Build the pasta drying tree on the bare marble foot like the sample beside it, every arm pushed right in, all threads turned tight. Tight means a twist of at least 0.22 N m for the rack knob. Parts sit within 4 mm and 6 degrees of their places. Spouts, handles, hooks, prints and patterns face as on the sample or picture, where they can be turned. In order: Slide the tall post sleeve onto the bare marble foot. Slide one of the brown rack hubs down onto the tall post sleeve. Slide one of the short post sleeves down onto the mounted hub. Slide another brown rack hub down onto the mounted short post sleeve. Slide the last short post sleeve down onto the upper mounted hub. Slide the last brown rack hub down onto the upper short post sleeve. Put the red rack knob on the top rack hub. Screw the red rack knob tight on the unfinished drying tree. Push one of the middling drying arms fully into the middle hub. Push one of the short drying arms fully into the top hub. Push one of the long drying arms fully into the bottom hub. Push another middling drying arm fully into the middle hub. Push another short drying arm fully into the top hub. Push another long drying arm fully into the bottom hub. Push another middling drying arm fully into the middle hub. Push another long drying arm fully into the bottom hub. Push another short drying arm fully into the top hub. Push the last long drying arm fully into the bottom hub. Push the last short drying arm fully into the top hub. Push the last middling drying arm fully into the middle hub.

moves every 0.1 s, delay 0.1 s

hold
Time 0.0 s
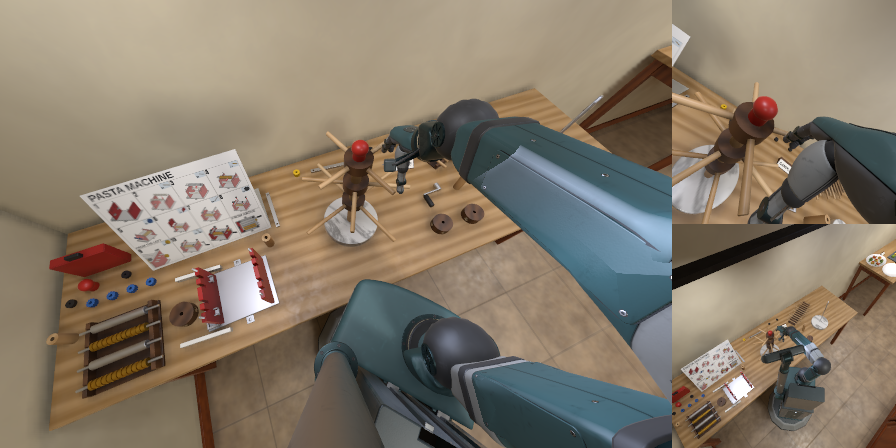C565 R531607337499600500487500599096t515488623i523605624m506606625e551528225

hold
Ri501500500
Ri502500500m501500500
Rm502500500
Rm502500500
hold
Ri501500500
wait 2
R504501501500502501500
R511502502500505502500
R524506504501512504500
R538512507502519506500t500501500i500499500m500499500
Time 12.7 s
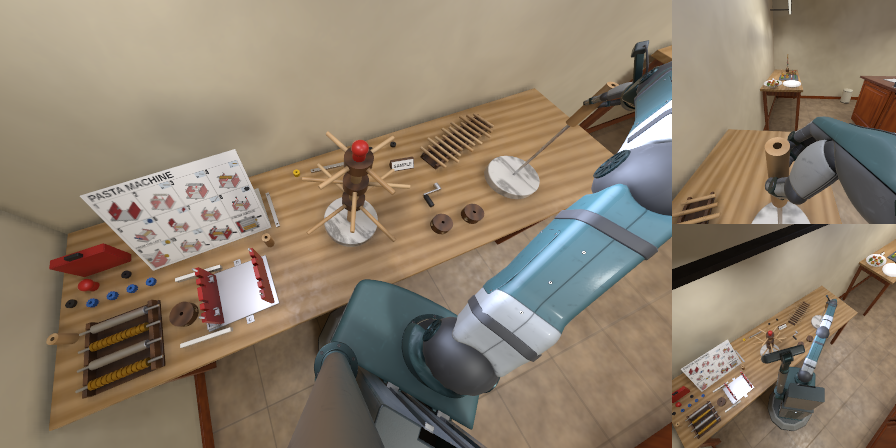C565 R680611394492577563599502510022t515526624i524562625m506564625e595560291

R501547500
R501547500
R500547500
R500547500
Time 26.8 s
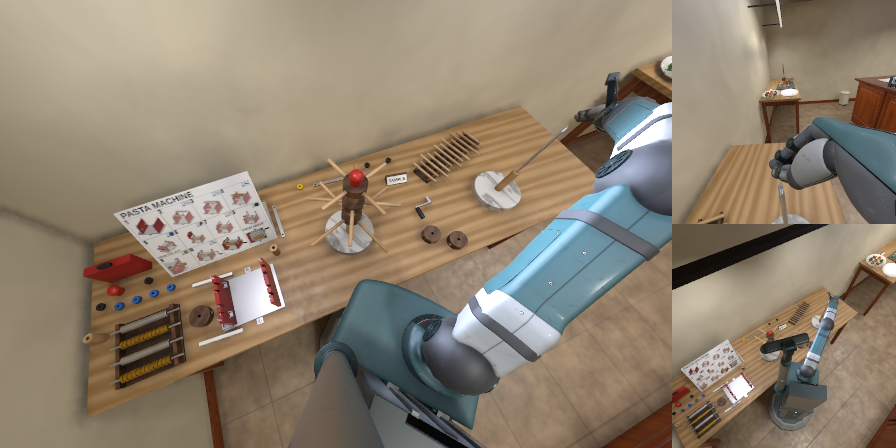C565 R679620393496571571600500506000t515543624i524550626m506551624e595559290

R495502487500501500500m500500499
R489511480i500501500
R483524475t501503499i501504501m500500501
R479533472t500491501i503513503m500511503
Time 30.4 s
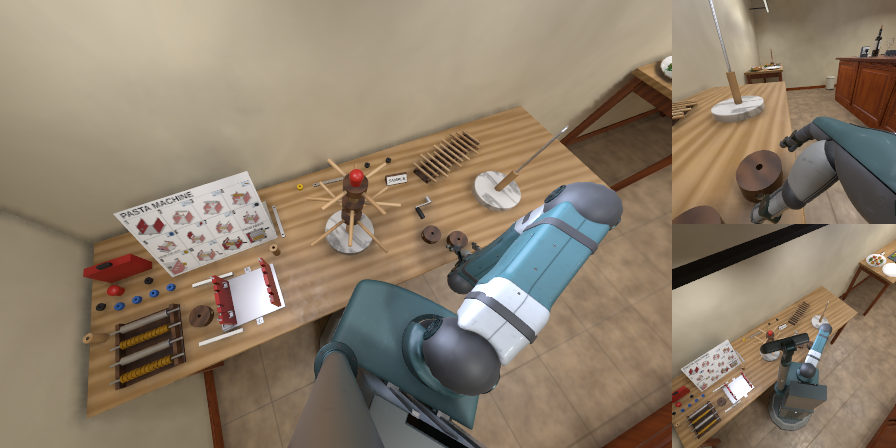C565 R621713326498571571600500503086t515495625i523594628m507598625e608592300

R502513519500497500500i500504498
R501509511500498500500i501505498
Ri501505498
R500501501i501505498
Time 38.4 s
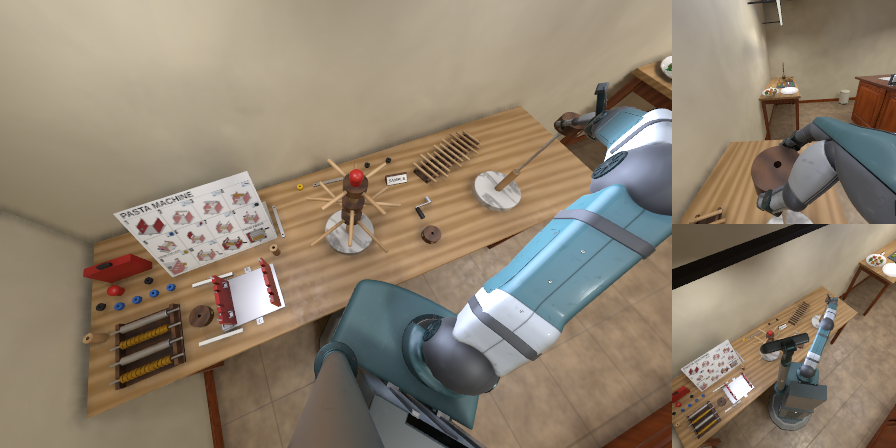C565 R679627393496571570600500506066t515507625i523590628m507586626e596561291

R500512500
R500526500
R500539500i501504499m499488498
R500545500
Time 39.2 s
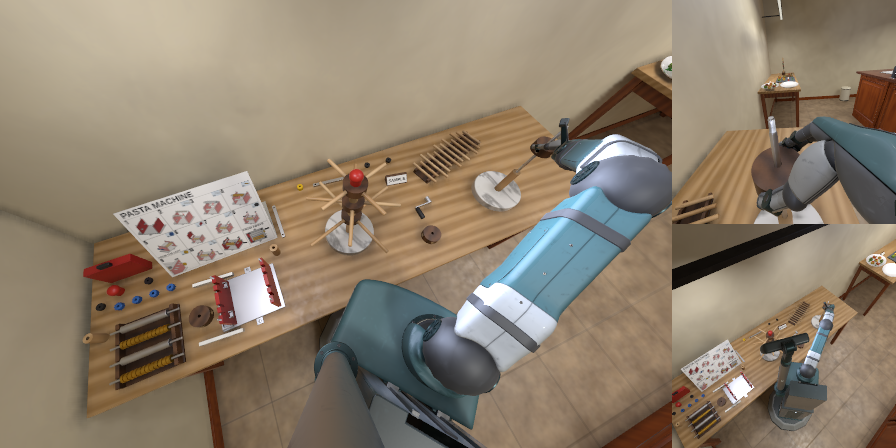C565 R679653393496571570600500506066t516508625i524590628m506586626e601573297

R500544500
R500538499
R500531499
R500523499
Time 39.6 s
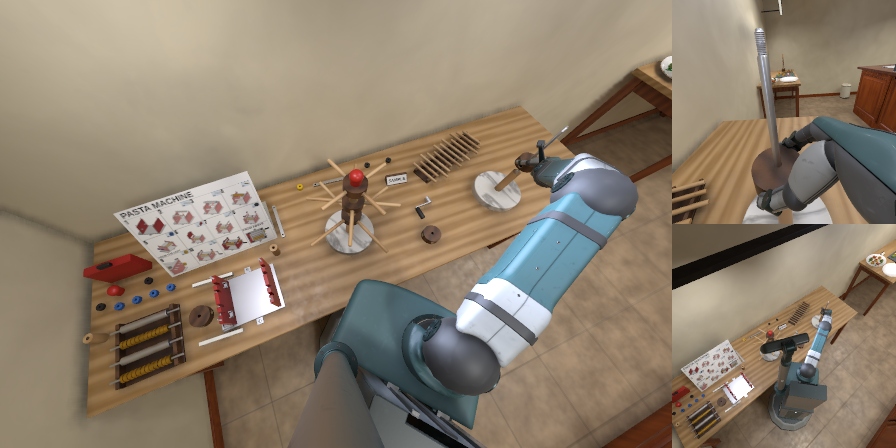C565 R679672393495571570600500506066t516508625i524590628m505586626e604584301

R499516500
R499509500
R500504499t499510499i500503499m501490498
Rt500503500i500501500m500496500
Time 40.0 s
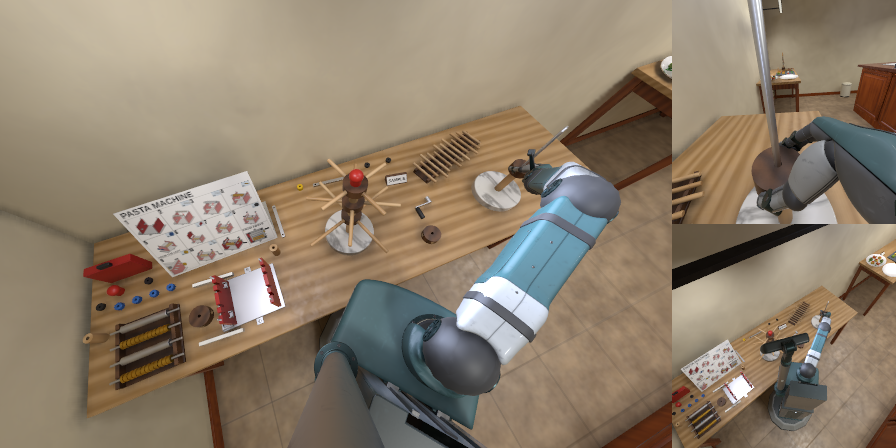C565 R679680393495571570600500506066t516508625i524590628m505587626e605590302

R500500500t500499500m500501500
Rt500497500i500502499m499503500
Rt500496500m500504500
Ri500501500m500503500
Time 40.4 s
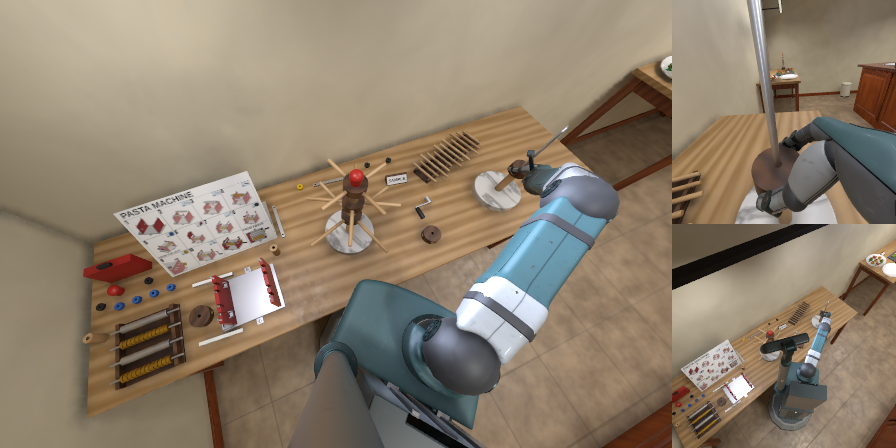C565 R679680393495571570600500506069t516505625i524590628m505589626e605590302

Ri500501500
hold
R500500499t500495500i500503499m500506500
R498501494i500506498
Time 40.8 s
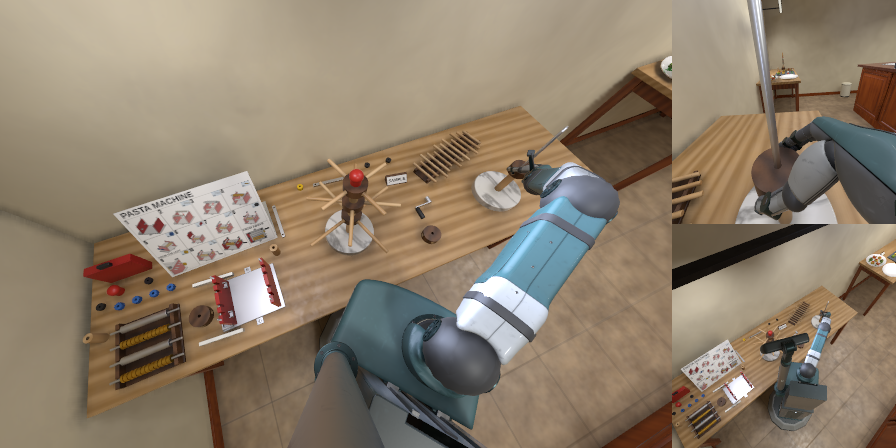C565 R679680393495571570600500506073t516503625i524590628m506591626e605590302

R497501489t500495500i500506498m501504500
R497501487500501500500i500506498
R497502488i501507497
R497501493i501508496
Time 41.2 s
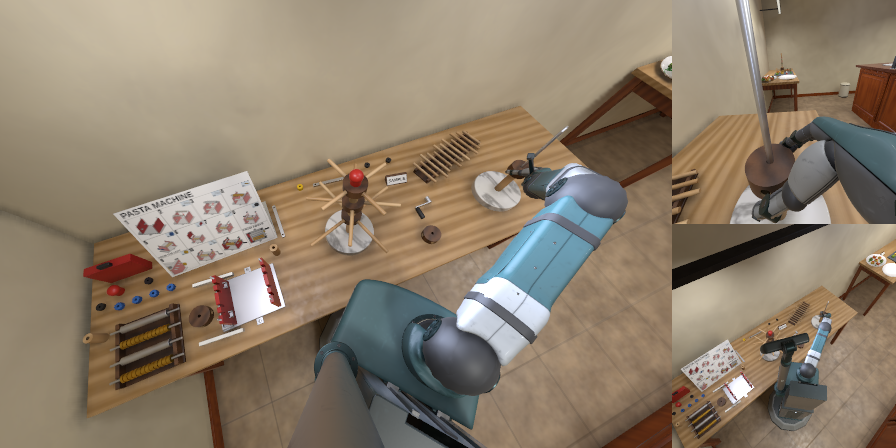C565 R678681389496571570600500505082t516498625i523592628m506596626e605587301

R499500498i501508495
Ri500503498
Ri500498500
R500500499m500500499
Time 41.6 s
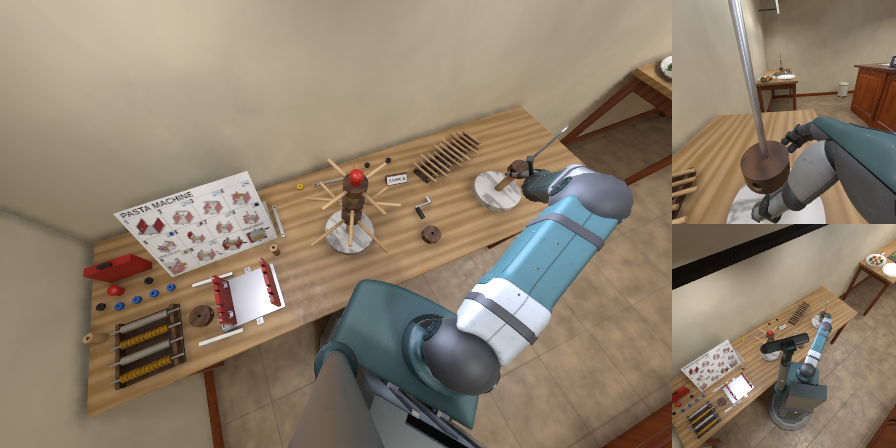C565 R677681387497571570600500505086t516497625i524599624m506596626e606586300

R497500495
R494500492i500499500
R493500495
R494500501
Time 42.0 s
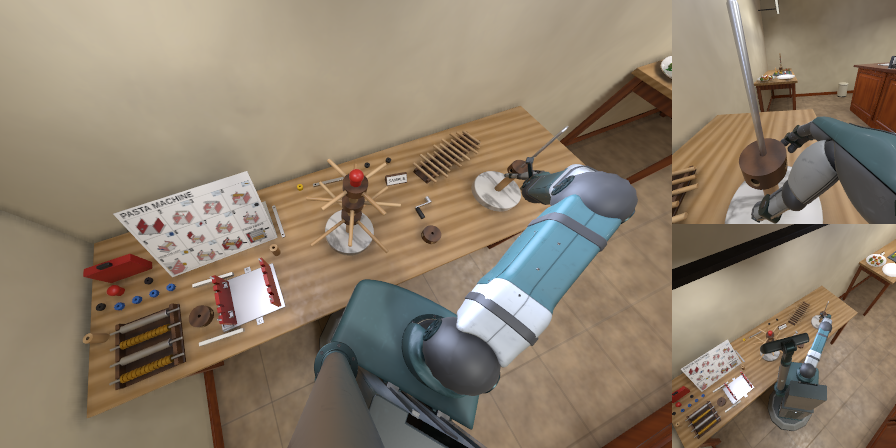C565 R676681385497571570600500505084t516497625i524596626m506596625e605584300

hold
hold
R500500503
R501500505
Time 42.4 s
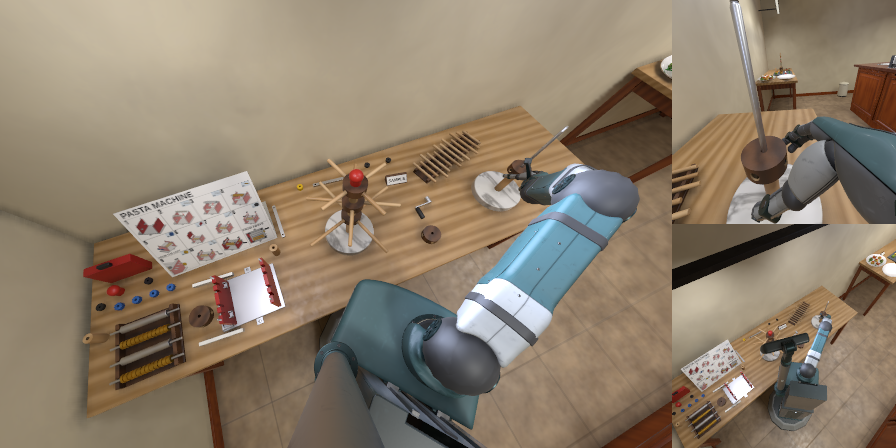C565 R675681385496571570600500505085t516497625i524598625m506596625e605584300

R502500506i500497501
R501500506
R500500504500499500500
Ri500496501
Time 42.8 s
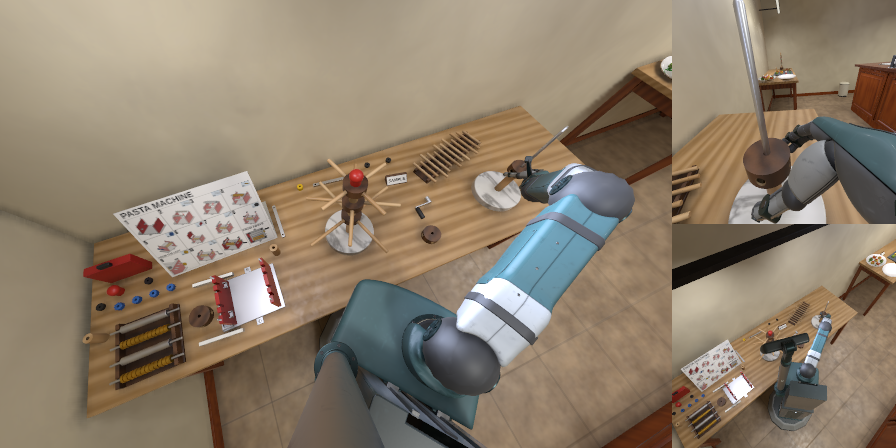C565 R676681387496571570600500505085t516497625i524598625m506596625e605585300

hold
hold
R500500503i500495500
R500500505
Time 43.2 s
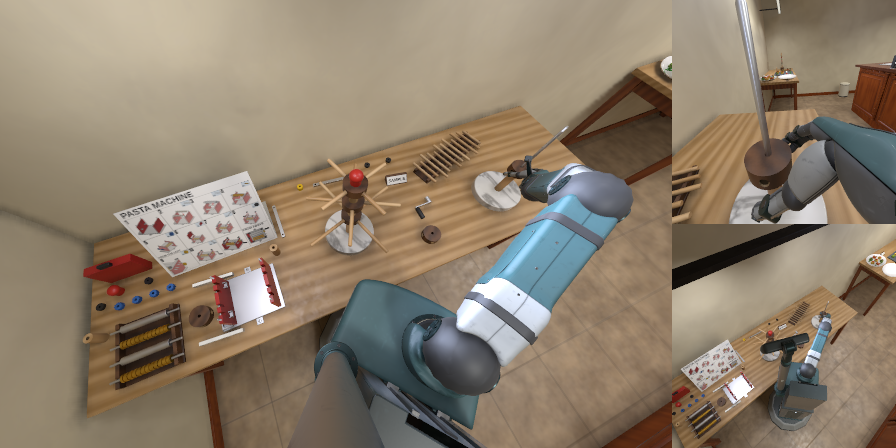C565 R676681388496571570600500505085t516497625i524598626m506596625e605585301

R500501505
R499500503
hold
Ri499495501
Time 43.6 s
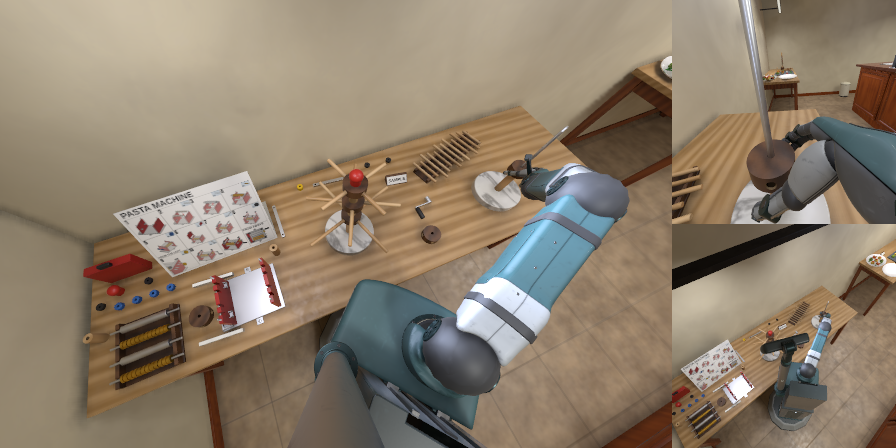C565 R676681389496571570600500506085t516497625i524597625m506596625e605587301

R499500500
R501500500
R504500500500500500500i500495501
R505499498500501500500
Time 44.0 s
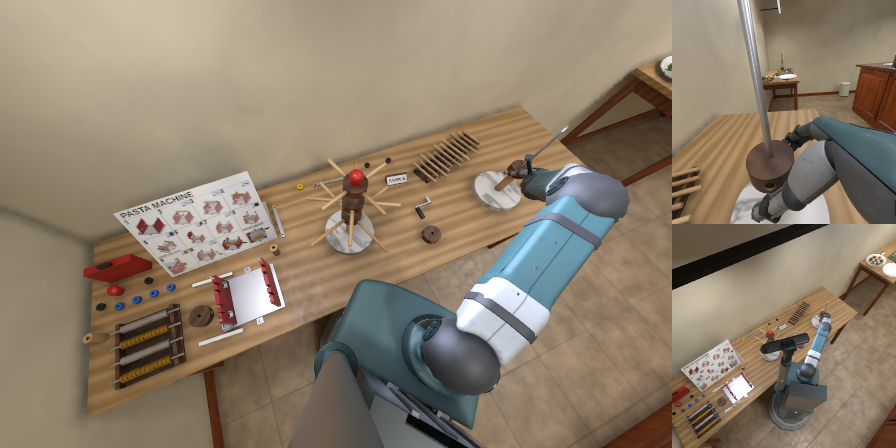C565 R677681389496571570600500505084t516497625i523595625m506596625e605587301

R505496496
R504491492500501500500i500501500
R502487488500501500500i500503500
R501487487500501500500i500504500
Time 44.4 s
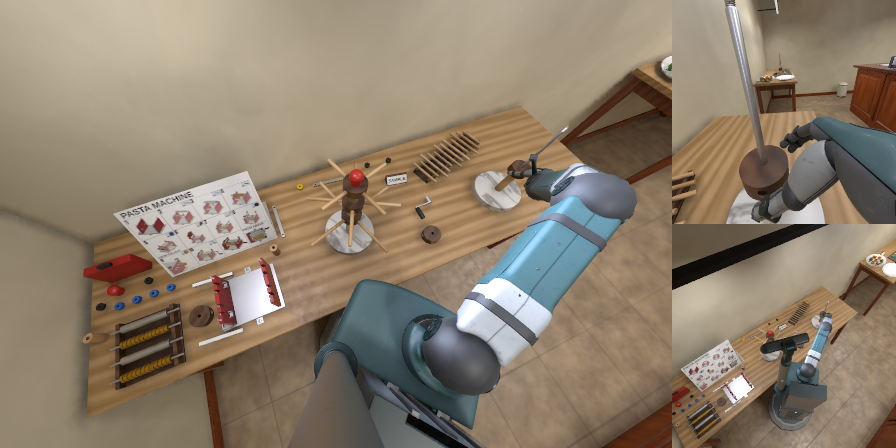C565 R679679386497571570600500504083t516497625i524593626m506596625e606585300

R501487487500502500500
R501482481500502500500
R501476476500503500500t499505500i500496500m500494501
R501479480t499511500i500490500m500488501
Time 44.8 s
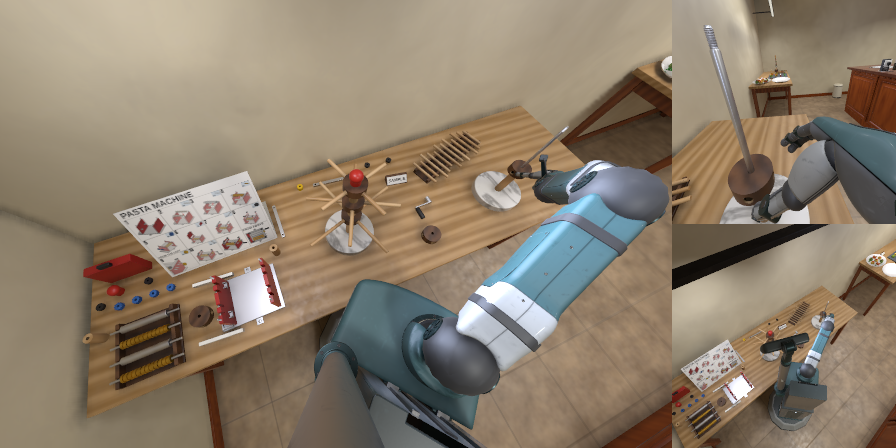C565 R679671379499571571600500501084t516497625i524596626m506596625e605577296

R501488489499501500500m500488500
R501496496t500510500i500491500m500488500
Rt500509500i500491500m500495500
Rt500509500i500491500m500495500
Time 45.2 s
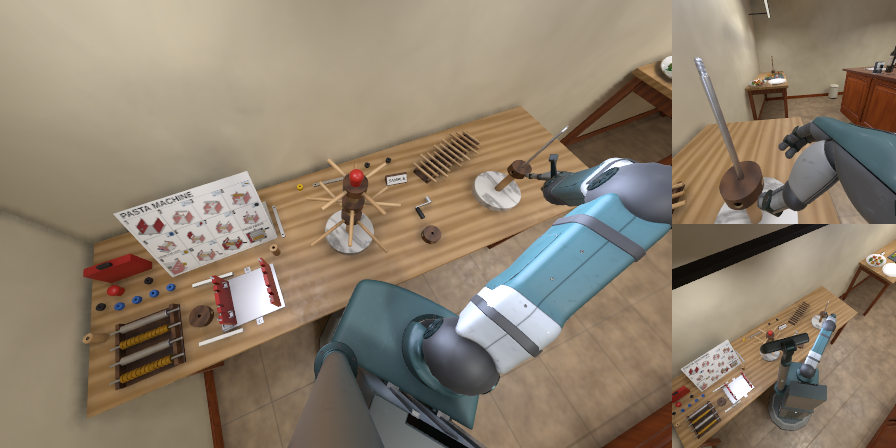C565 R679667374500571570600500499060t515509625i524585626m506582626e604570292

Rt500500499i500501500
Rt501505499i500499499m500493499
Rt500500499i500498500m500499500
Rt501507499i500493499m500497499 B500500493
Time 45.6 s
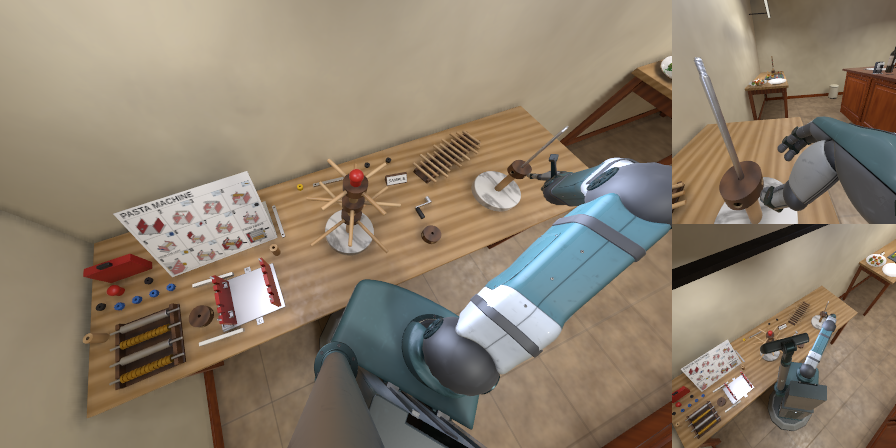C565 R680667374500571570600500499050t515515624i524581626m506577625e604570292

Rt500501500i500499500m500500499 B500500482
R500500500i500499500m500501500 B500500468
R501500499 B500500457
Rm500501501 B500500446
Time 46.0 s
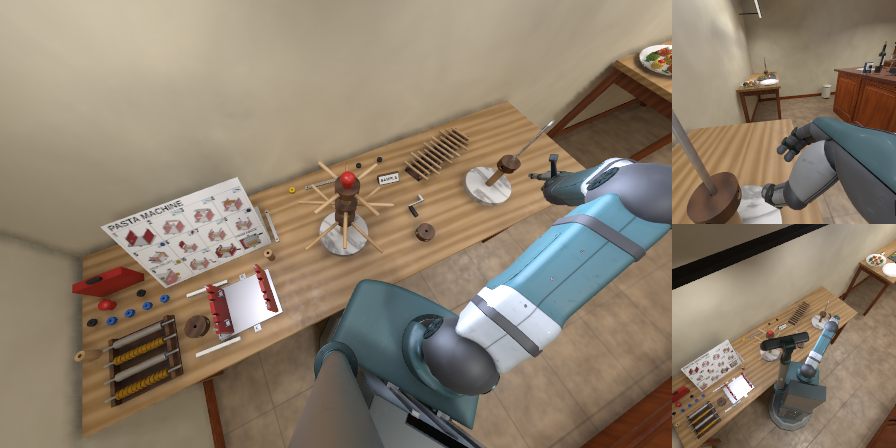C565 R680667374500571570600500499046t515517624i524578625m506577625e603570293

B500500438
R501500500 B500500431
R501500499 B500500427
B500500425
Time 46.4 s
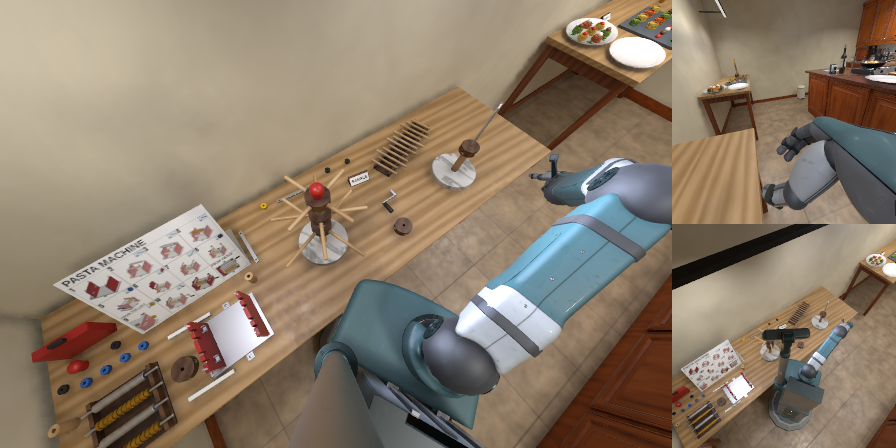C565 R680667374501571570600500499046t515517624i524577626m506577625e602570294

B500500426
B500500429
B500500433
B500500440
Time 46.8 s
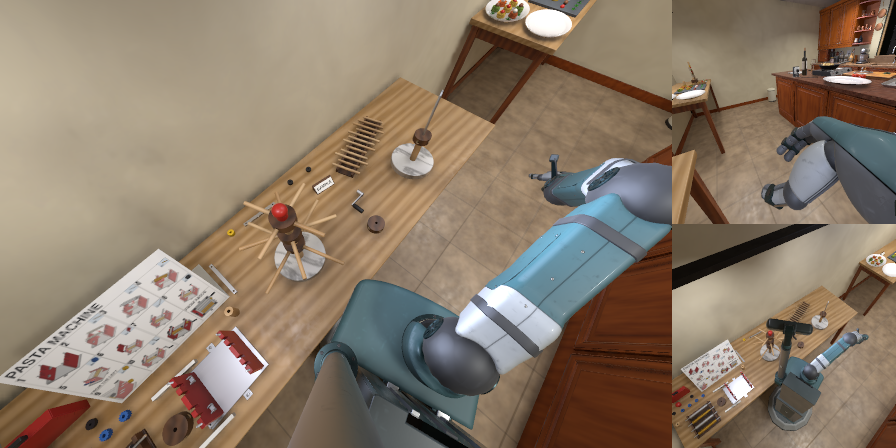C565 R680667374501572570600500499046t515517624i524577626m506577625e602570294

B500500449
B500500460
R499500501 B500500472
B500500485
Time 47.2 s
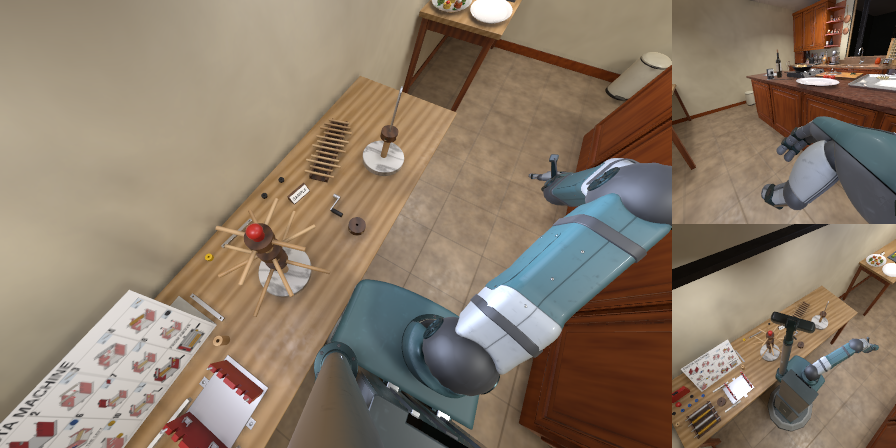C565 R680667374501571570600500499046t515517624i524577626m506577625e603570293

R499499501 B498500497
B493500508
B484500520
B474499530
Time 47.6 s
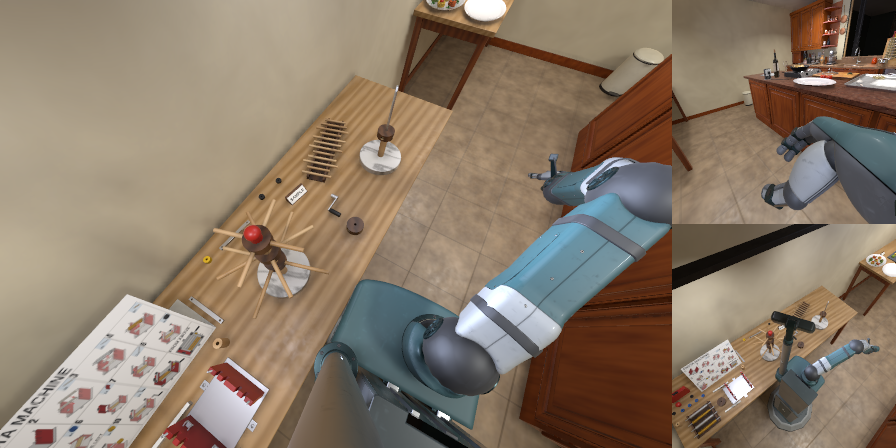C565 R679667374500572570600500500046t515517624i524577626m506577625e604570292

R498498498 B465499540
R498499499 B458498547
R499500500 B451498555
B445497561
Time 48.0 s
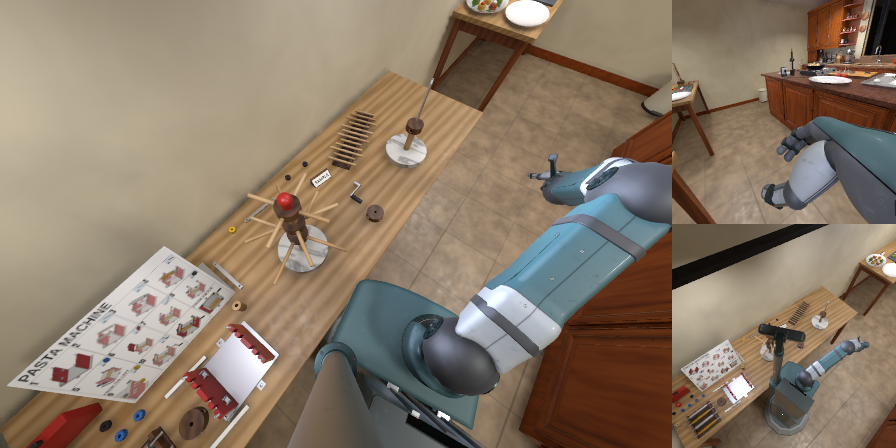C565 R679667374500571570600500500046t515517624i524577626m506577625e606570293

B440496567
R499499499 B436496572
B433495573
R500499499 B432495575
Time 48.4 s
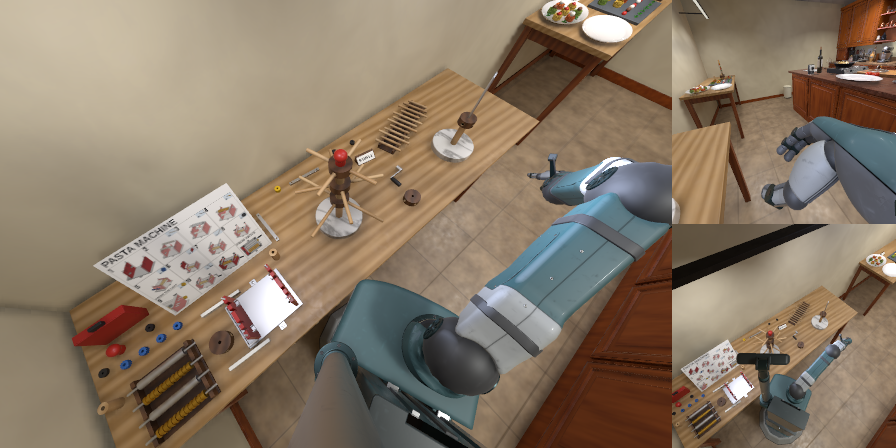C565 R679667374500571570600500500046t515517624i524577626m506577625e607570294

B433495575
B434495573
B436495570
B439496566
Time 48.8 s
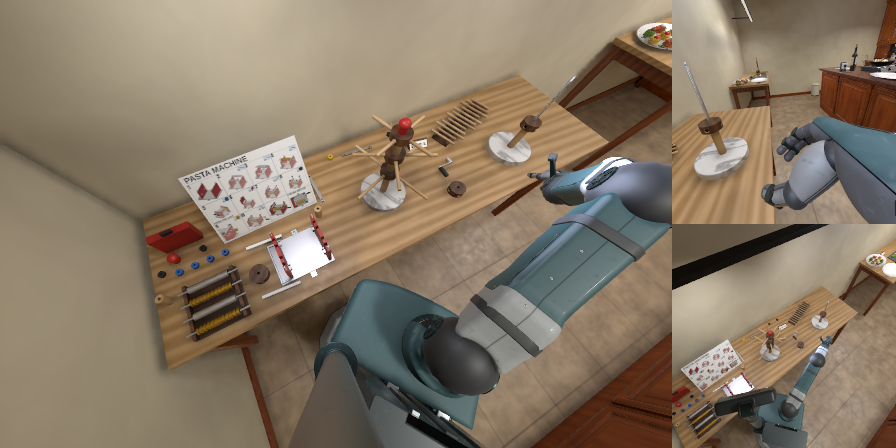C565 R679666375500571570600500500046t515517624i524577626m506577625e607570294

B444496561
B450497555
R501501501 B457497547
B465498538
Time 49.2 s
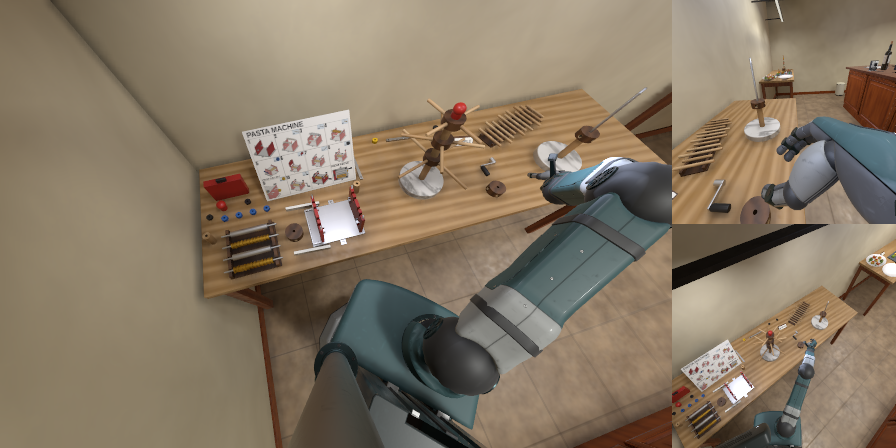C565 R679666375500571570600500500046t515517624i524577626m506577625e606570294

R501501501 B473498528
R501501500 B482499518
B491499509
R502501501
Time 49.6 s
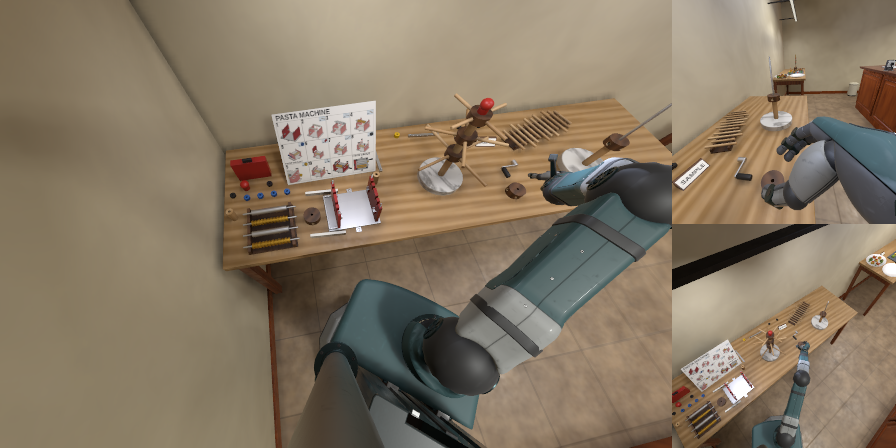C564 R679666374500571570600500499046t515517624i524577626m506577625e604570293

hold
hold
hold
hold
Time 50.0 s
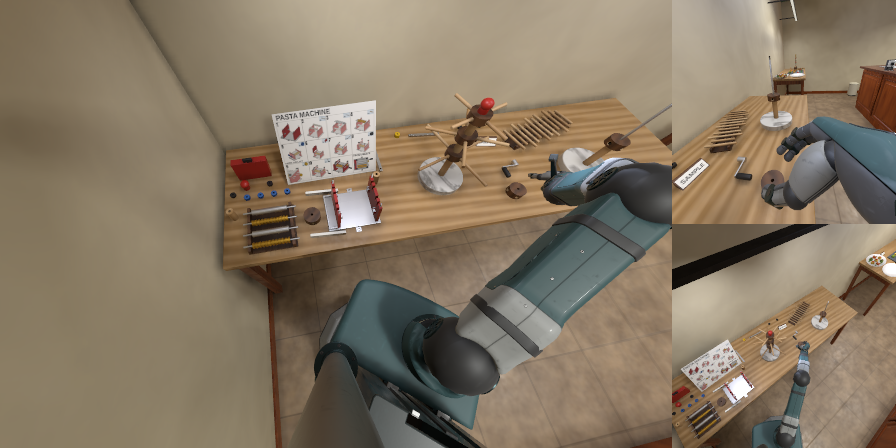C565 R679667374500571570600500499046t515517624i524577626m506577625e604570292

hold
hold
hold
R499500500
